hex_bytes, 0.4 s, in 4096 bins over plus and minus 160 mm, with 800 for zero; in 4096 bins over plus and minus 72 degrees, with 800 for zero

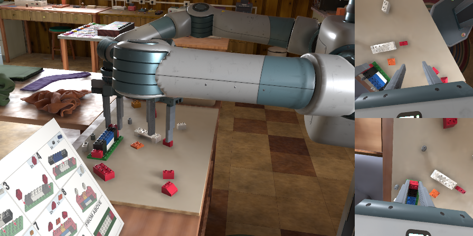R -200 522 1098, 0 100 0, 98 0 -20, 30. L -36 487 969, 0 100 0, 81 0 -59, 58. Base. Camera 580, 1 41 91, 100 -3 0

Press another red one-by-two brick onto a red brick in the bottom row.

8107F58B7800800800D728038077FB8008008008B9800800800
